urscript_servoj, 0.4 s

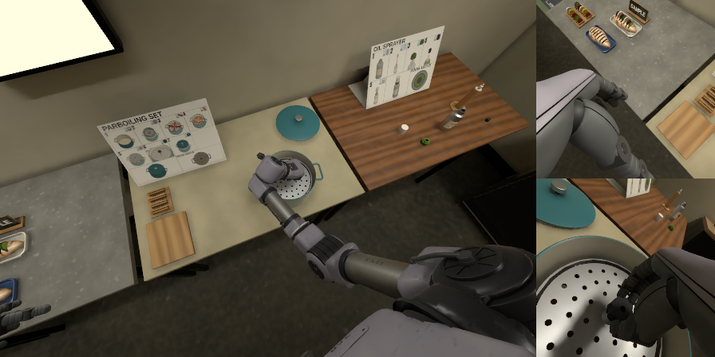R joints 14 -6 69 -43 -87 99, 470 -325 114, 1 0 -100, -6 -100 0, 29, tips 14 23 124, 22 67 126, 5 66 126, -12 43 56, -28 40 51. L joints -11 99 134 73 -66 118, 426 384 445, 3 -51 -86, -47 -77 44, 96, tips 15 12 123, 26 -105 124, 5 -106 125, -16 -106 122, -40 -102 103. Torso joints 693. Base. Head -35 66. Camera 209 -34 933, 33 -23 -91, -57 -82 0
servoj([0.2406, -0.1098, 1.2010, -0.7504, -1.5217, 1.7306]) # right
rq_move(179) # right
set_thumb([0.014, 0.023, 0.124]) # right
set_index([0.022, 0.067, 0.126]) # right
set_middle([0.005, 0.066, 0.126]) # right
set_ring([-0.012, 0.043, 0.056]) # right
set_little([-0.028, 0.040, 0.051]) # right
servoj([-0.1887, 1.7318, 2.3455, 1.2676, -1.1542, 2.0663]) # left
rq_move(0) # left
set_thumb([0.015, 0.012, 0.123]) # left
set_index([0.026, -0.105, 0.124]) # left
set_middle([0.005, -0.106, 0.125]) # left
set_ring([-0.016, -0.106, 0.122]) # left
set_little([-0.040, -0.102, 0.103]) # left
set_torso([0.693])
set_base([0.000, 0.000, 0.0000])
set_head([-0.6123, 1.1520])

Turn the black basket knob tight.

servoj([0.5434, -0.0589, 0.7918, -0.4362, -1.8654, 2.5052]) # right
rq_move(218) # right
set_thumb([0.019, 0.041, 0.119]) # right
set_index([0.021, 0.056, 0.123]) # right
set_middle([0.005, 0.058, 0.121]) # right
servoj([-0.1871, 1.7307, 2.3452, 1.2694, -1.1558, 2.0645]) # left
set_base([0.000, 0.000, 0.0001])
